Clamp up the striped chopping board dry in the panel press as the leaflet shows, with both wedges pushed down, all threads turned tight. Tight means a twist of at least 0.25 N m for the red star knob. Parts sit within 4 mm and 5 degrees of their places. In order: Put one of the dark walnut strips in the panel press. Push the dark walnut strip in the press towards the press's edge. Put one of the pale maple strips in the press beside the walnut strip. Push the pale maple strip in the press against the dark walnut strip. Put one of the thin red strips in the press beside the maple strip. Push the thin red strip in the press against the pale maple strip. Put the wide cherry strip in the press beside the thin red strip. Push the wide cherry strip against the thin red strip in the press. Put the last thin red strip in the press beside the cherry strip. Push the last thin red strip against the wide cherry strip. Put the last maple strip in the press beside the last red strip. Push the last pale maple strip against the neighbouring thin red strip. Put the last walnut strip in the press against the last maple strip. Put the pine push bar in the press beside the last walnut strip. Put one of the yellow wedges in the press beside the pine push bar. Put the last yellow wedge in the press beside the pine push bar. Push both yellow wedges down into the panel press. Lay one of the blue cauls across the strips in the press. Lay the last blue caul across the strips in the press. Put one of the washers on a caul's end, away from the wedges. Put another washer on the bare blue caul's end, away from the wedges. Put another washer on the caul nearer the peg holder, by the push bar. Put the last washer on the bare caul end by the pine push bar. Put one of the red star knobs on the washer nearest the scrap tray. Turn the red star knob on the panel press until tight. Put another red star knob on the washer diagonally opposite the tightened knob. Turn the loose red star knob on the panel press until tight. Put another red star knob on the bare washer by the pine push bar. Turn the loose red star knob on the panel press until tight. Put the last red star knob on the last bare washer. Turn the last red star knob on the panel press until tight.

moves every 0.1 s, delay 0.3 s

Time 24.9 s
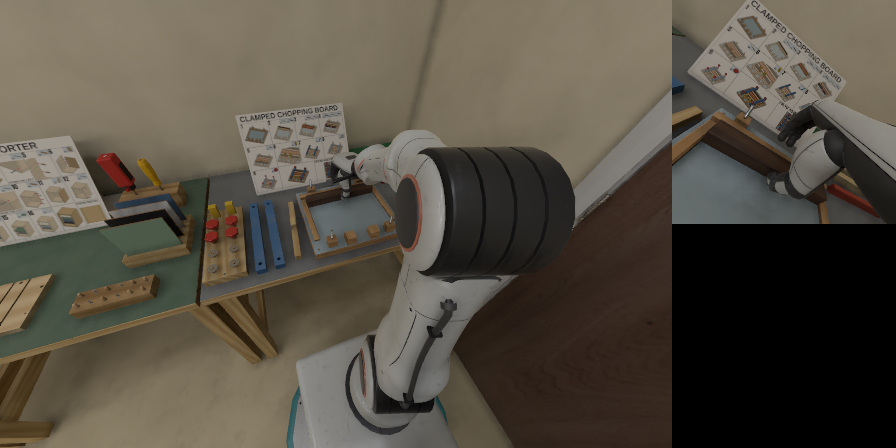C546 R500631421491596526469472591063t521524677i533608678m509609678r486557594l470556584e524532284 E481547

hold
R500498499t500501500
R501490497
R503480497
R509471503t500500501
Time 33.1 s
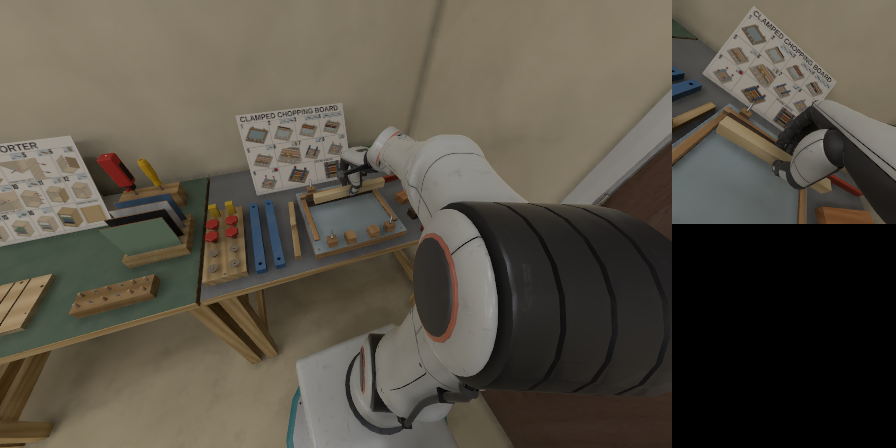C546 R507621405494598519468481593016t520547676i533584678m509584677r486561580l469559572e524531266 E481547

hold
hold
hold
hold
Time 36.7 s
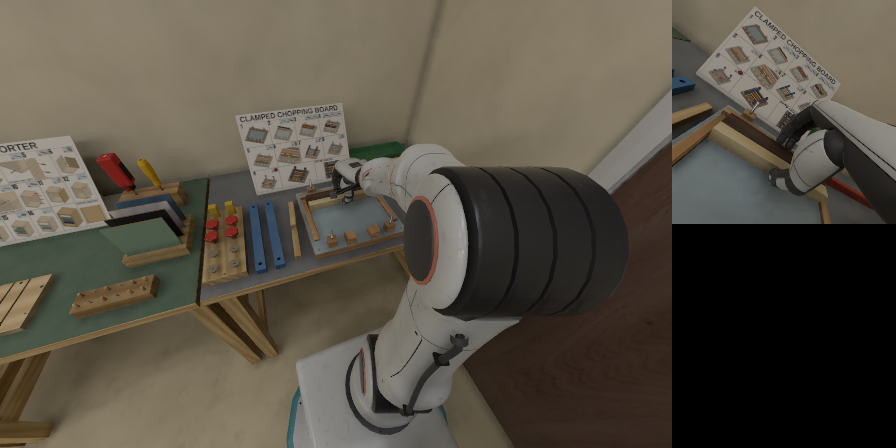C546 R502632414490595531469467589049t521531677i533601678m509601678r486557594l470556585e524531276 E481547

hold
Rt500501499
hold
hold
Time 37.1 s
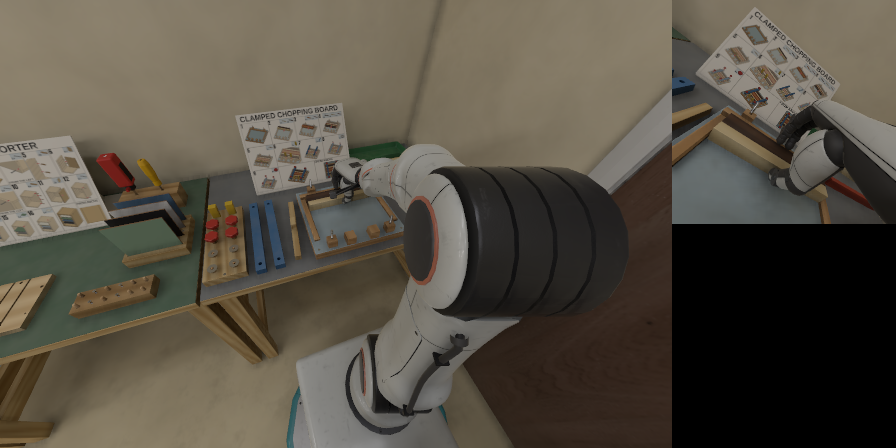C546 R502632414489594531469467589048t521532677i533601678m509601678r486557594l470556585e524531276 E481547

hold
R501488497
R503476496t501500500
R509466501
R515465508499500500500t500500501i501498500m500499501
R527477518498499500500t500506500i501492499m500493500
R539495527497498499500t500511500i500488500m500488500
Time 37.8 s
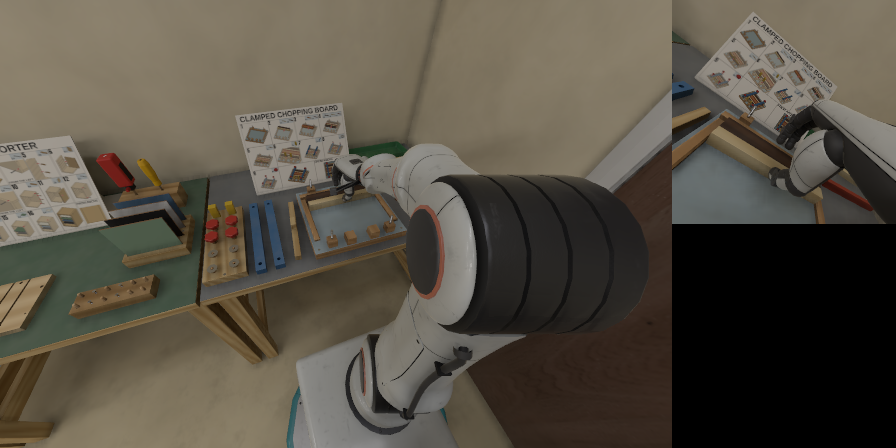C546 R502627413489594532469467589048t521532676i533601678m509601678r486557594l470556585e524531273 E481547

R546507532497498499500t500503500i500499500m500498500
R546508533498499499500t501513497i499495499m500495498r500500497l500500498
R545507532498499499500t499501500i500497500m500497500r499500500l501500500
R545507532498499499500t499502500
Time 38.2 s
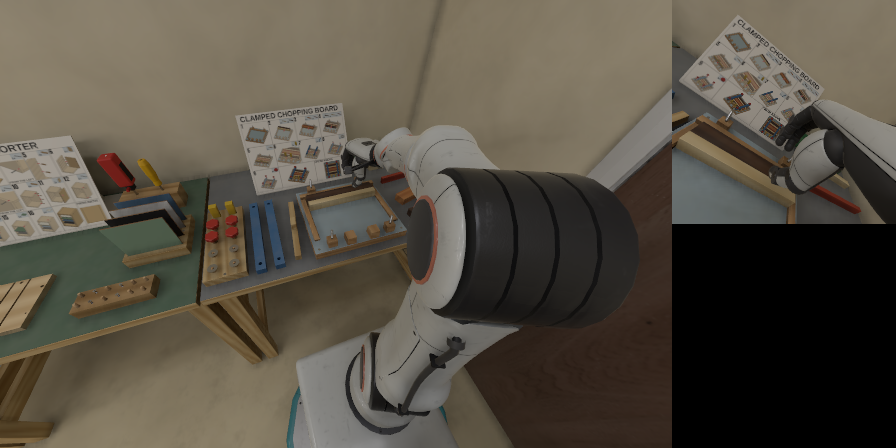C546 R513617420490595529467469589036t522537677i534594678m509595678r486557594l470556585e525531278 E481547

R546508531498499498500t499499502m500497501r500500501l500500501
R545507531499499498500t501508498i499496498m500496498r500500499l500500499
R545507531499499499500t500499500i500499500m500499500r501500500l500499500
R545507531499499499500t500499500l501500500
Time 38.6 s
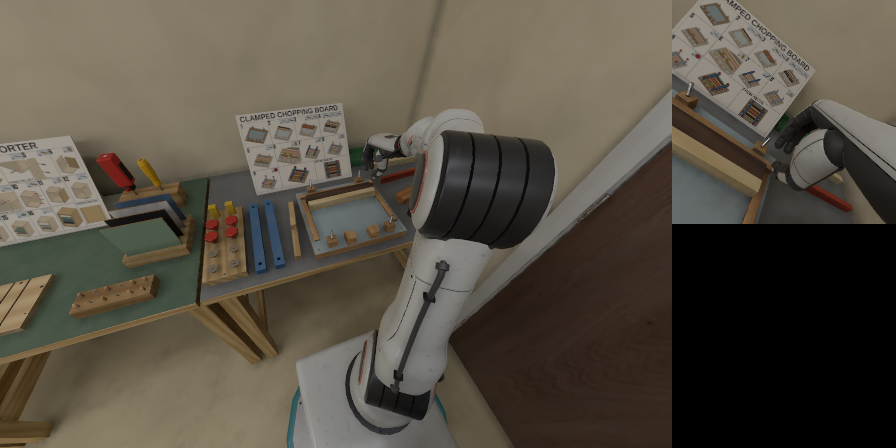C546 R532621434490597524464474590026t522543676i534589678m509590678r485557593l470556584e531535296 E481547

R545507532499499498500t499497501r500500501
R544506532499499498500
R542506529499499499500
R540506528499500499500
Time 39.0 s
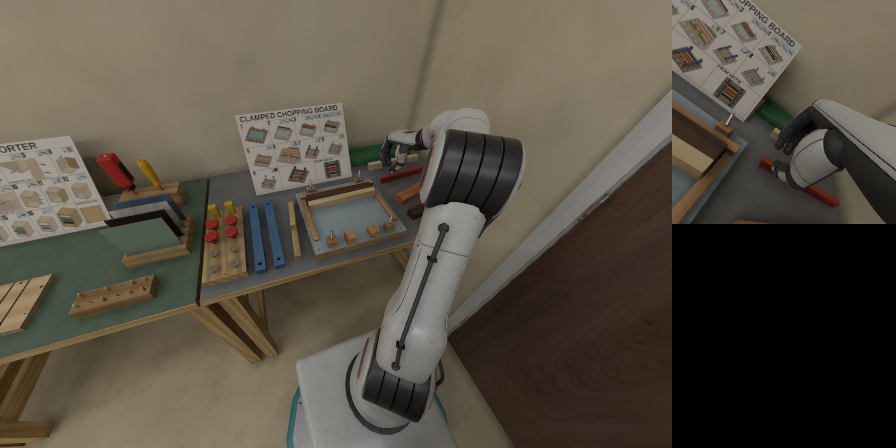C546 R552625448491598520462478590023t522544676i533588678m509588678r486557593l470555584e540543314 E481547

R529509520500500499500
R515511511501500499500
R505507503501500499500
hold
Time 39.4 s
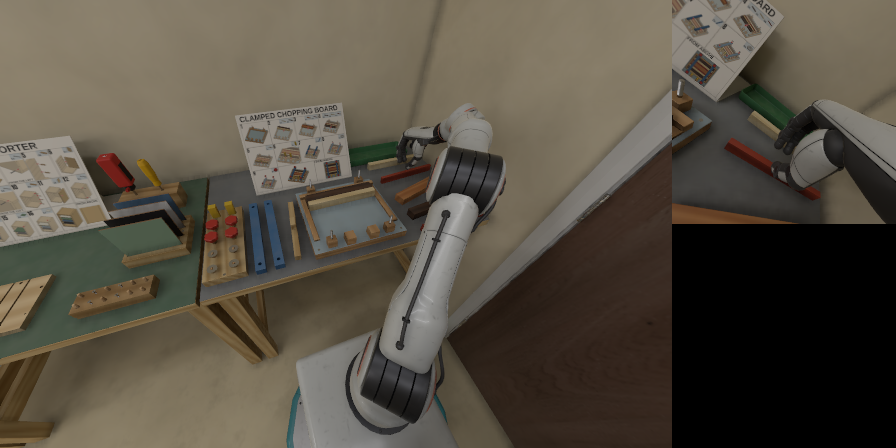C546 R571628461492598516460482590023t521544676i534588678m509588678r486557594l470555584e551559330 E481547

hold
hold
hold
hold
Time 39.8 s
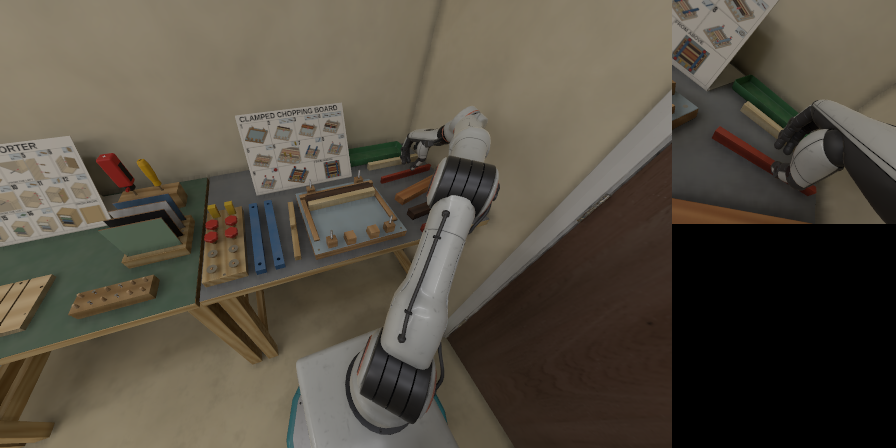C546 R575632464492598516459483590023t521544676i534588678m509588678r486557594l470555584e554564333 E481547

R498498499
hold
hold
hold
hold
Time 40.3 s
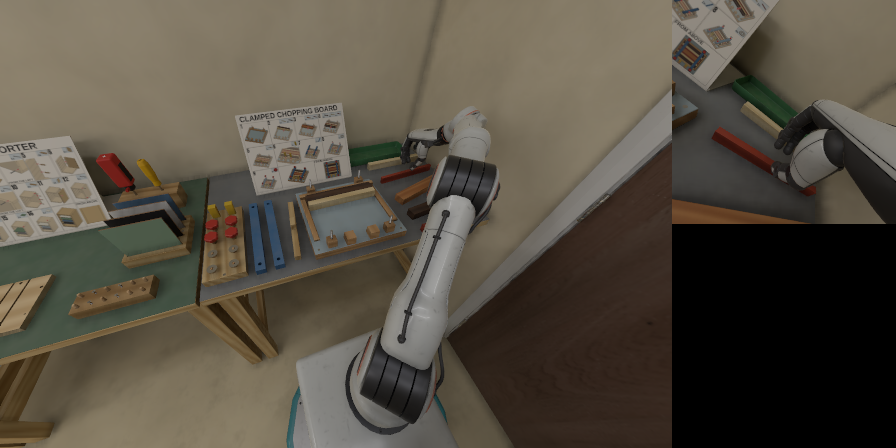C546 R575632464493598516459482590023t521544676i534588678m509588678r486557594l470555584e554563333 E481547

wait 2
R499506499
R499513499
R499518499
R499517499
R500513499
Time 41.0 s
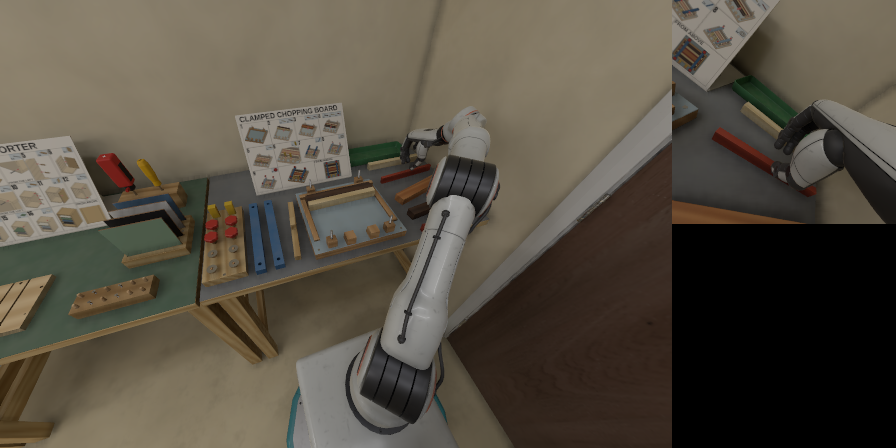C546 R575633464493598516459482590023t521544676i534588678m509588678r486557594l470555584e554563333 E481547

R500509499t500502500i500497500m500497500
R500505498t500504500i500495500m500495500
R499503498t500504500i500495500m500495500
R499500499t500504500i500494500m500495500
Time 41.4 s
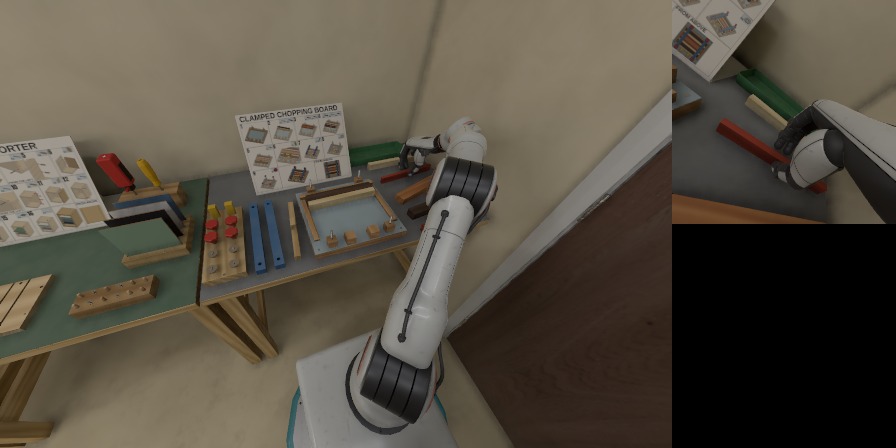C546 R574640464493598516459482590023t521544676i534588678m509588678r486557594l470555584e554565334 E481547

Rt500504500i500494500m500495500
Rt500499500i500494500m500495500
Rt500506498i499496498m500497498
R500498499t502522492i498490495m499491495r500501497l500501497
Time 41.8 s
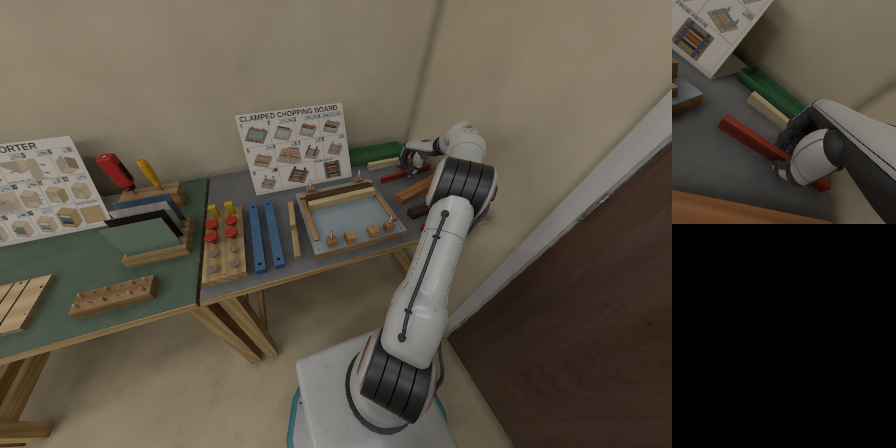C546 R574642464493598516459482590014t521548676i534583678m509583678r486557594l470555584e554565334 E481547

R500488499t504537485i496485493m499486492r500500496
R499474498t505540483i496482493m498484492r500500496l501500496
R495460494i496482493r500500496l501501496
R488455488i496481492m499483491r500500496
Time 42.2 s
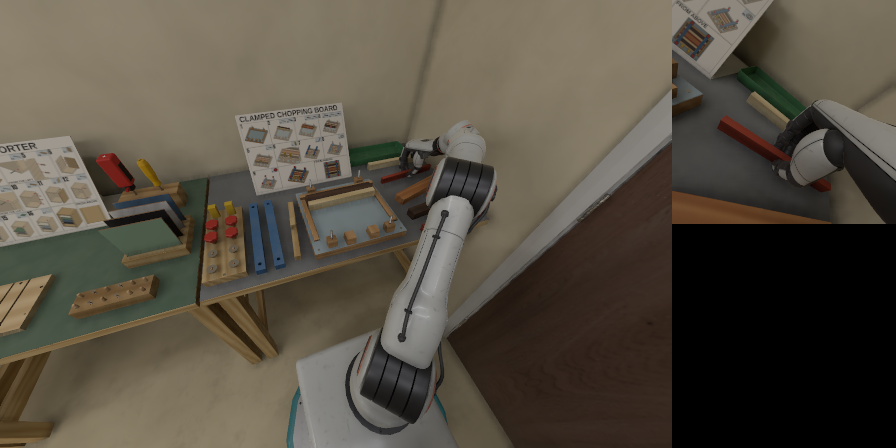C546 R574642464493598516459482590010t521549676i534579678m509580677r486557593l470556584e554565334 E481547

R477467477500501500500r500501496l501501497
R466484467r500501496l500501497
R460494462500501500500
R459496462500502500500t505537484r499501496l500501497
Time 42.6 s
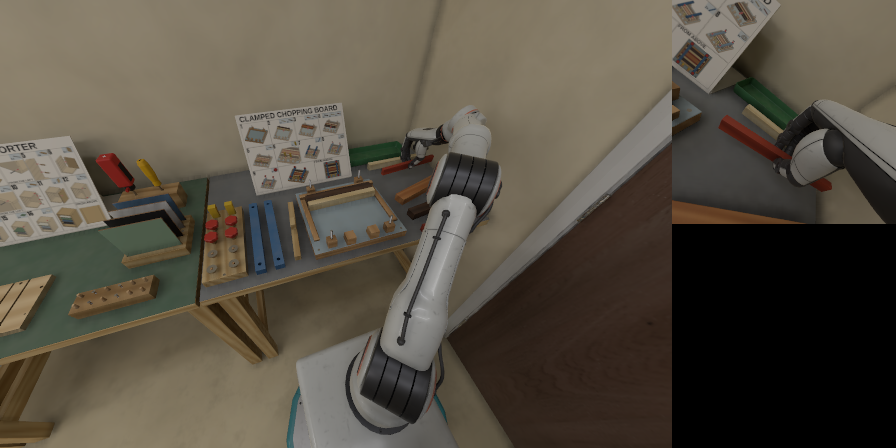C546 R572628462493598517459482590008t521551676i533580678m508580677r486557588l470557579e552560330 E481547

R460498461
R460498461499501500500r499501497l500501497
R459498461
R459498461499501501500r500502498
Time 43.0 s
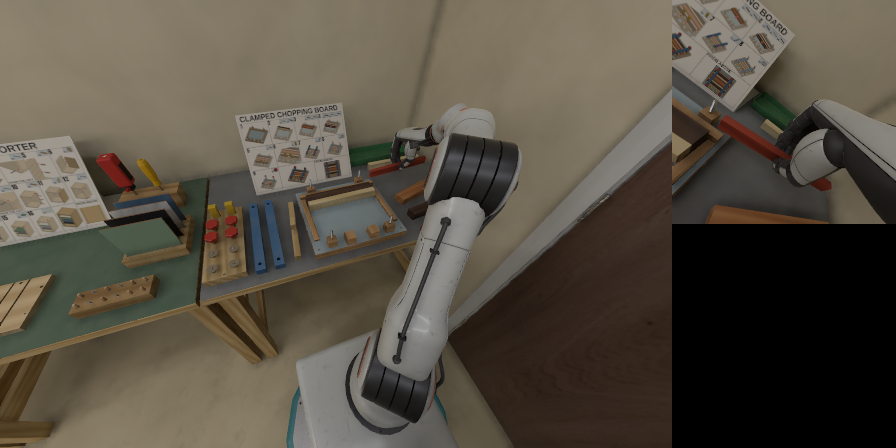C546 R557624447493598518462481591008t521551676i532579678m510580677r486558584l470558575e542544314 E481547

R460498461
R459498461499501501500
R459498462
R460498463498501500500
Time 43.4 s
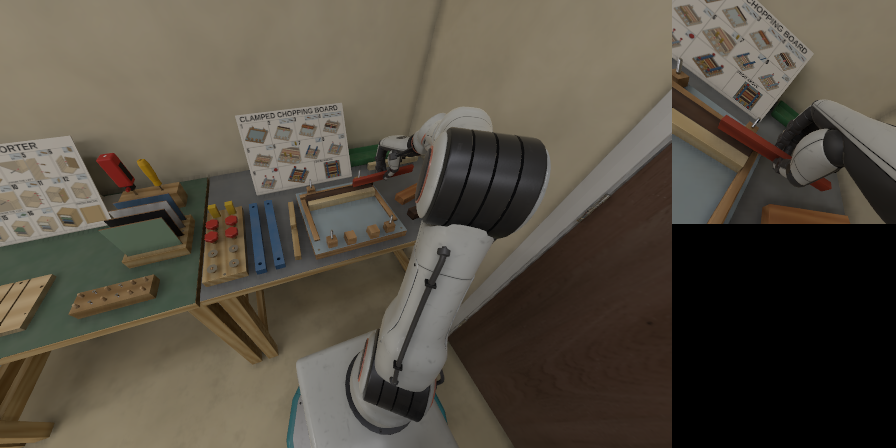C546 R540624431494598518464481591008t521551676i532579678m510580677r486559580l469559573e532535297 E481547

R459498462
R461499462499501500500
R466502467
R472505474499500501500
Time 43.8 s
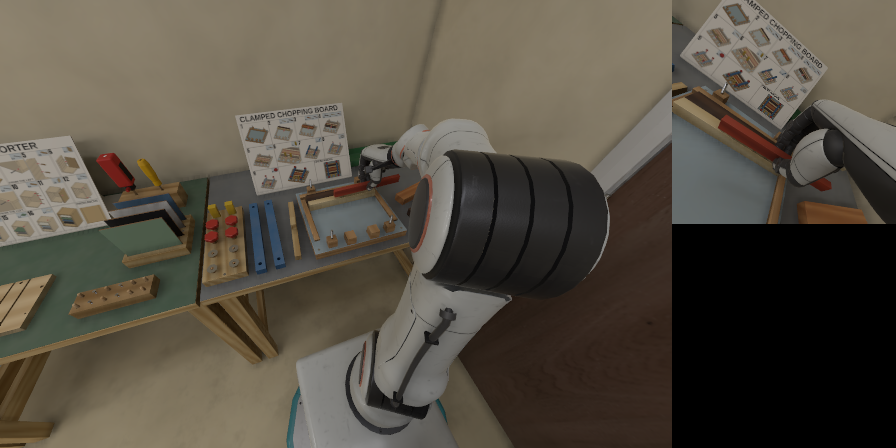C546 R523623414494598518466481592008t521551676i532579678m510580677r486560580l469559573e526531278 E481547

R484512486
R495516495
R500511500
R501503500
